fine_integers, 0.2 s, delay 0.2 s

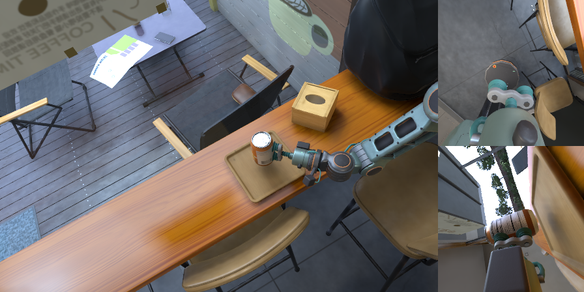R 636 -489 99, 100 -7 1, 2 11 -99, 0. L 458 -32 271, 0 0 -100, 0 -100 0, 40. Camera 504 -22 930, 30 -46 -84, -94 -29 -18
63573,-48862,9866,-10864,13013,-11877,0,45819,-3240,27079,-31409,-6,-7,4000

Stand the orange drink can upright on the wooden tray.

63744,-48558,6731,-10784,12965,-11878,0,45746,-3204,27115,-31414,-4,-5,4000
